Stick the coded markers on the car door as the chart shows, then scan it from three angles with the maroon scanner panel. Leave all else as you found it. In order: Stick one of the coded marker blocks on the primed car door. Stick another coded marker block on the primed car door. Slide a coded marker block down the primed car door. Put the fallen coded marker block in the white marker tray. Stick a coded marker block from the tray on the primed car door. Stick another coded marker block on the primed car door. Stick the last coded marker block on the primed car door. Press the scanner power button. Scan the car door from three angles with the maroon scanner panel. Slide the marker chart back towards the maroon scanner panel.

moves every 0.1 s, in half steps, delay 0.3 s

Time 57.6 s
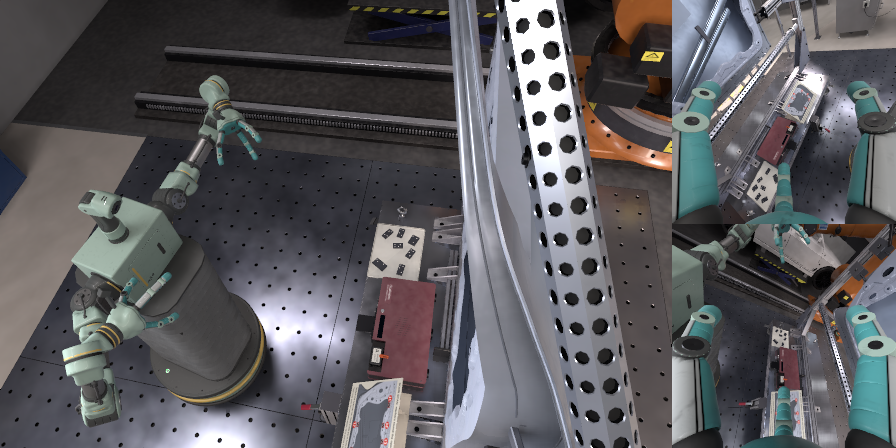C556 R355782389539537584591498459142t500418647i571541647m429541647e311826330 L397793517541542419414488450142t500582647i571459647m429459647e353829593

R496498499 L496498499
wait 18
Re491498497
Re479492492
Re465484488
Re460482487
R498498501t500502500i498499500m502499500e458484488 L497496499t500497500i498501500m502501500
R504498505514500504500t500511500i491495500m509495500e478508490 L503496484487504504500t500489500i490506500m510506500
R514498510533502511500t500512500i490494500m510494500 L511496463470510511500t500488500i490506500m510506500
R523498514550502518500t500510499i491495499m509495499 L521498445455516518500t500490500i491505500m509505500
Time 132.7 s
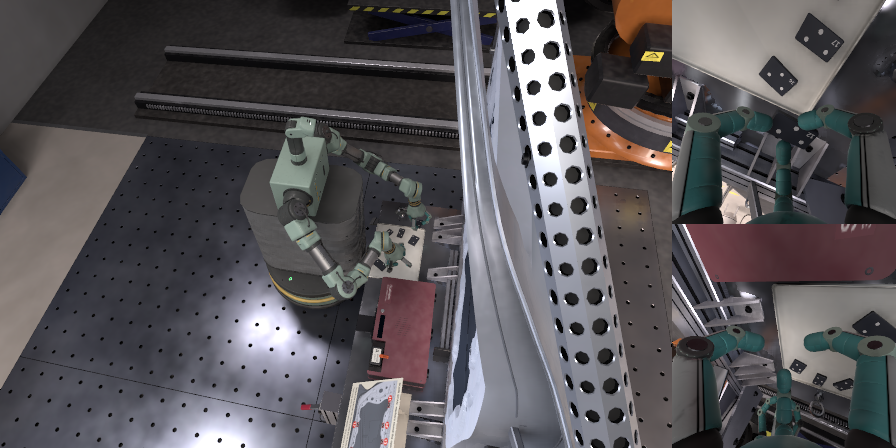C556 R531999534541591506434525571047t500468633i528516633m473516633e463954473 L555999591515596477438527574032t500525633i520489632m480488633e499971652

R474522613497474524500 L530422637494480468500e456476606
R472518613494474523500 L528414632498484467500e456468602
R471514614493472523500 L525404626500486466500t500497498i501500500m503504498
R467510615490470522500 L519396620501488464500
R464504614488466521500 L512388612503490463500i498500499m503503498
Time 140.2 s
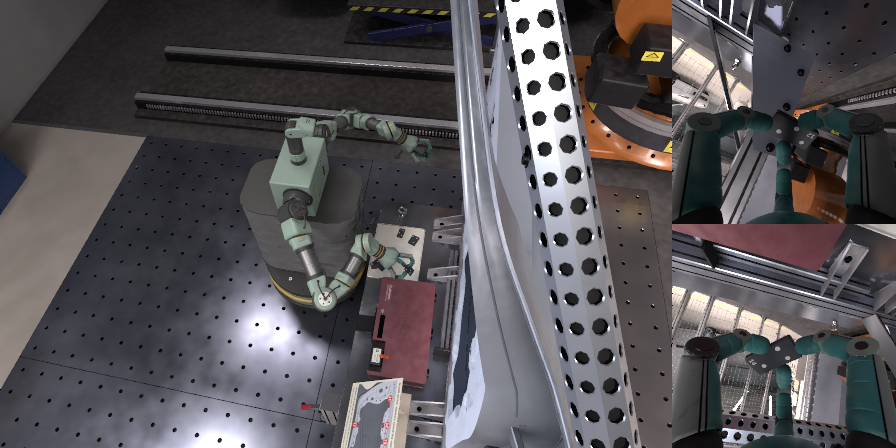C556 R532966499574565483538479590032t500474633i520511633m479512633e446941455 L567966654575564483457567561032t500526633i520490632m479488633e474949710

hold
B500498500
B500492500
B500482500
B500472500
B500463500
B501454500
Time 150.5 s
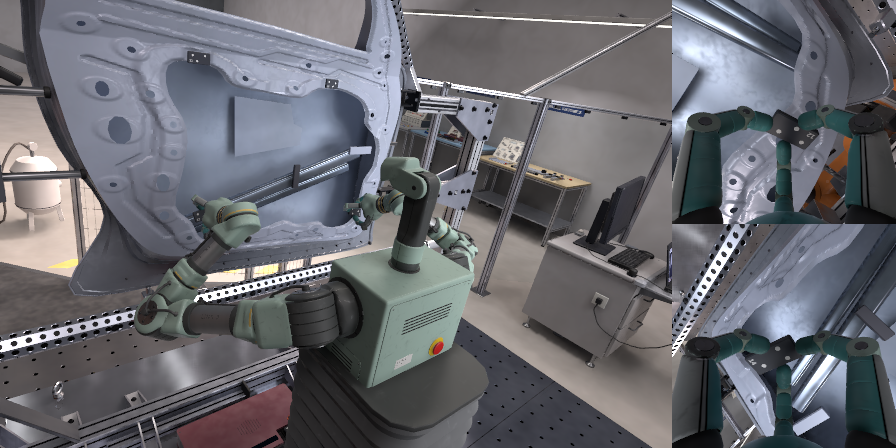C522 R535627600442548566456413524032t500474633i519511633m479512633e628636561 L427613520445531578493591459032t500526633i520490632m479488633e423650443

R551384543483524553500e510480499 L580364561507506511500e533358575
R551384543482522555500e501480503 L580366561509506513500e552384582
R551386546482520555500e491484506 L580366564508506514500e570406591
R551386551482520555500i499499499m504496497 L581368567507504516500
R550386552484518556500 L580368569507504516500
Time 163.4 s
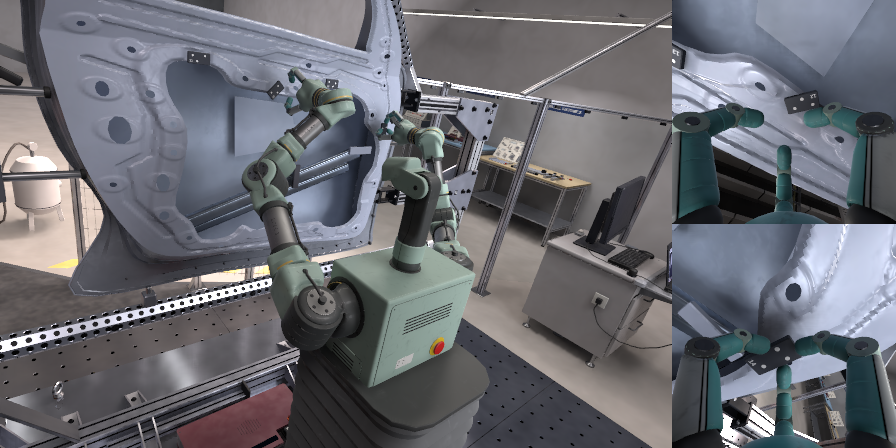C522 R555558648440503580569451553032t500475633i519511632m479512633e609616569 L473530574445500584459587472047t500532633i528484633m472484632e468578489

hold
hold
hold
hold
R491496506500498500500
R484496514
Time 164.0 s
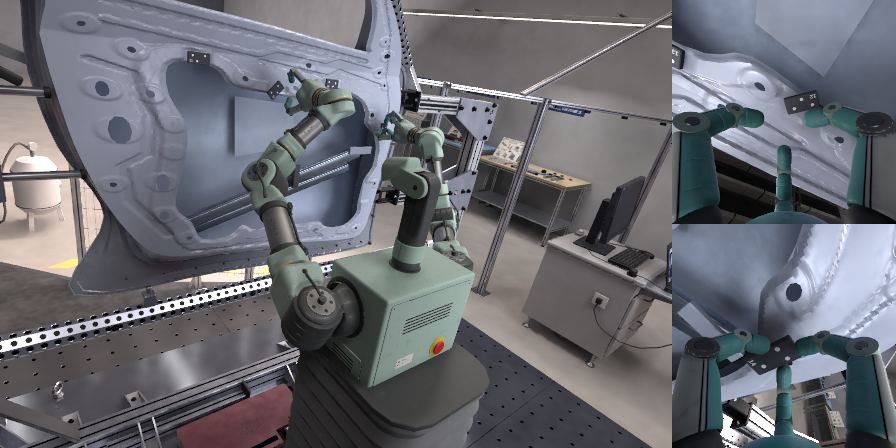C522 R555558649440503580569451554032t500475633i519511632m479512633e608616569 L473531574445500584459587472047t500532633i528484633m472484632e468578489

R480498521502500501500
R482498517503502502500
R489498510503504502500
R494496501
hold
hold
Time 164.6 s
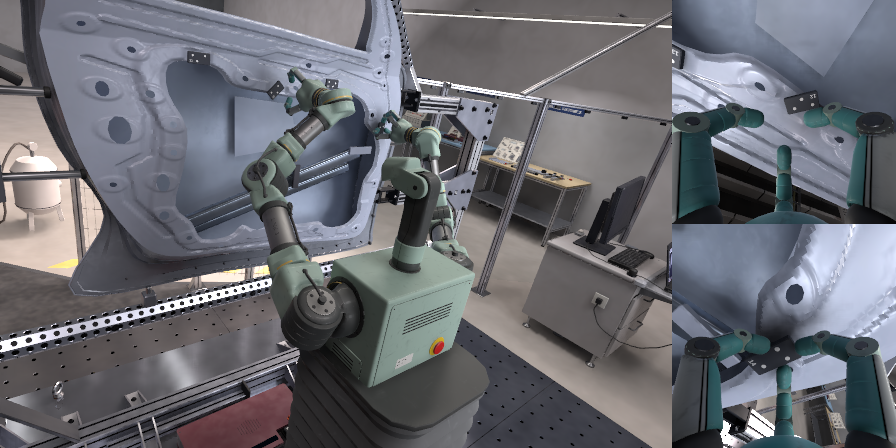C522 R553559652439502580569451554032t500475633i519511632m479512633e605615570 L473531574445500584459587472047t500532633i528484633m472484632e468578489

R500494496
R500494496498500499500
hold
R500496496502500501500
hold
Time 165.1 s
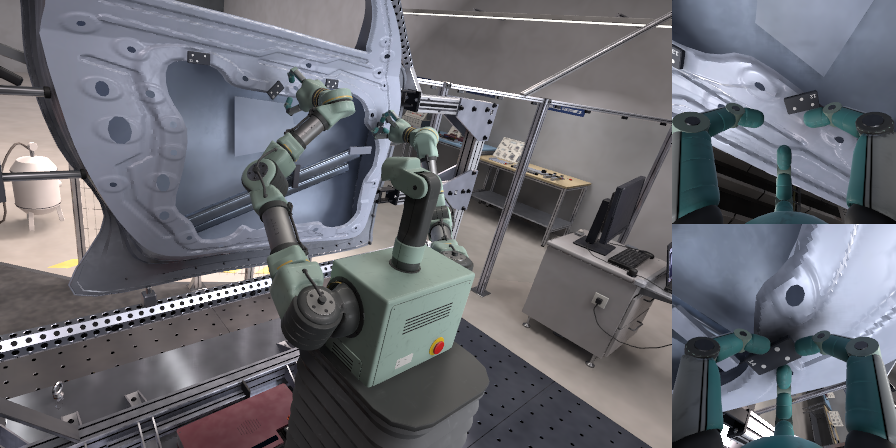C522 R552559653441502580570451552032t500475633i519511632m479512633e605616570 L473530574445500584459587472047t500532633i528484633m472484632e468578489

hold
hold
hold
R499496494
hold
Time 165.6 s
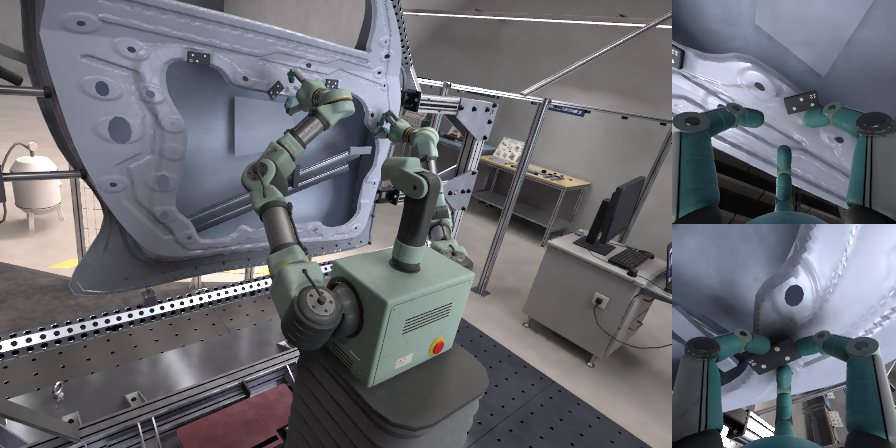C522 R552558653440501580570451552032t500475633i519511632m479512633e605616570 L473531574445500584459587472047t500532633i528484633m472484632e468578489

R498496496498500499500
R498496496497500498500
R496496495
R496496495500500500500
R496496495503500502500
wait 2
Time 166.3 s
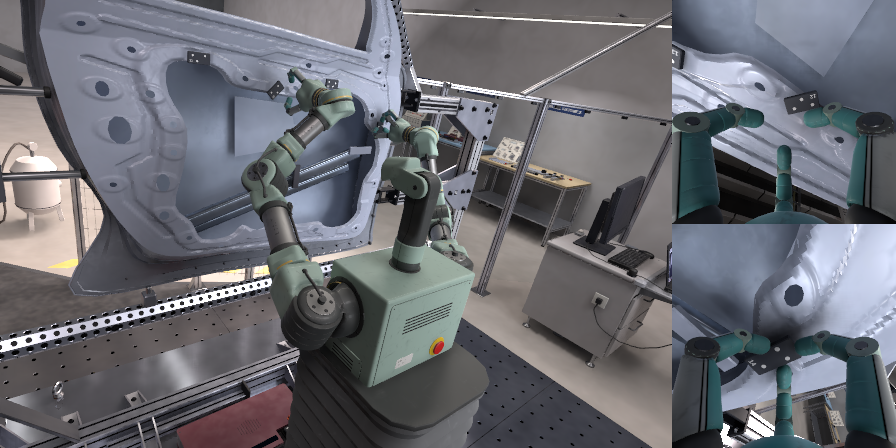C522 R552558653441503580569451553032t500475633i519511632m479512633e604615570 L473531574445500584459587472047t500532633i528484633m472484632e468578489

hold
R500496496499500497500
R500496496498500496500
hold
R499496494502500501500
hold
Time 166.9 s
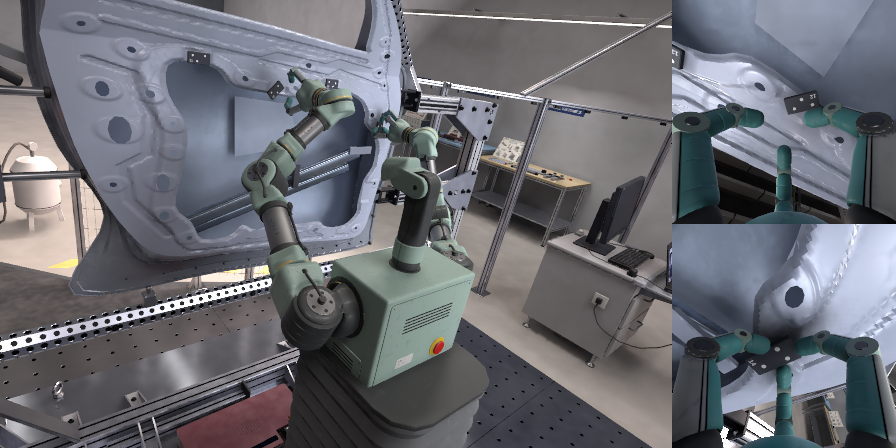C522 R552558653441501580570451552032t500475633i519511632m479512633e604615570 L473531574445500584459587472047t500532633i528484633m472484632e468578489

hold
R500496496
R500496496
hold
hold
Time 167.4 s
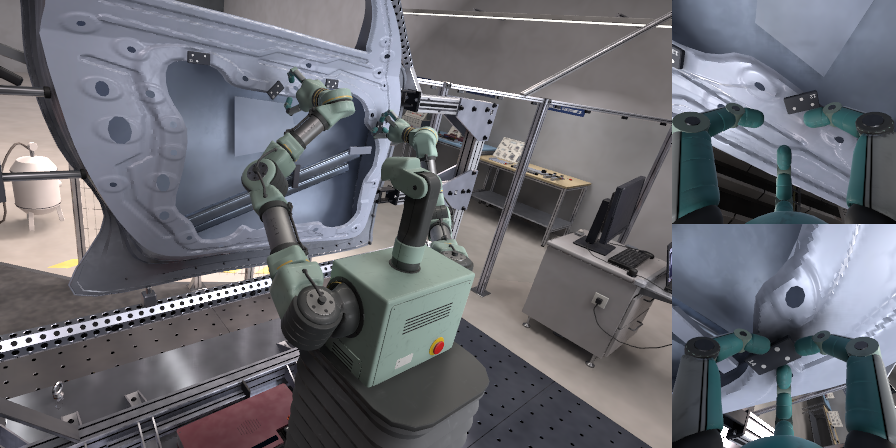C522 R551558653441501580570451552032t500475633i519511632m479512633e604615570 L473531574445500584459587472047t500532633i528484633m472484632e468578489

R497496498
R494496501
R492496505
R492496505
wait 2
Ri498499499m504496497
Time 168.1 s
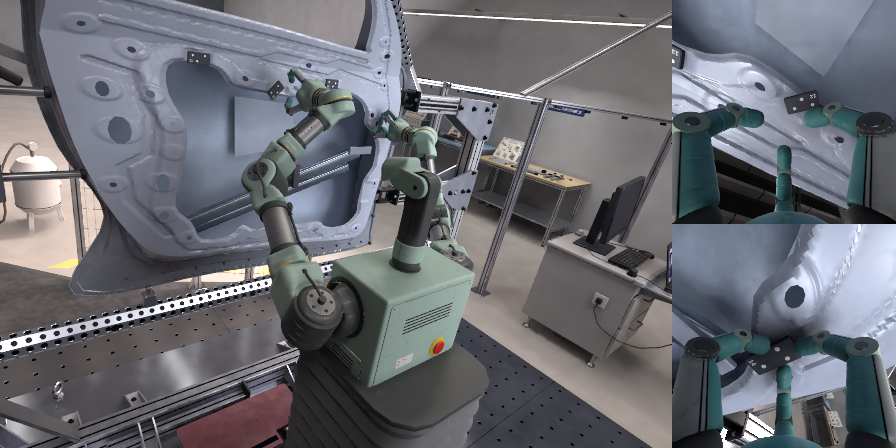C522 R551558655441501580570451552032t500475633i519511632m479512633e603615570 L473531574445500584459587472047t500532633i528484633m472484632e468578489

Rt500503499i499500500
Ri499499499
Rt500504498i498499499
R499498494m505495497
R501498491
R502498489
Rt500503499i499500500m503496498
hold
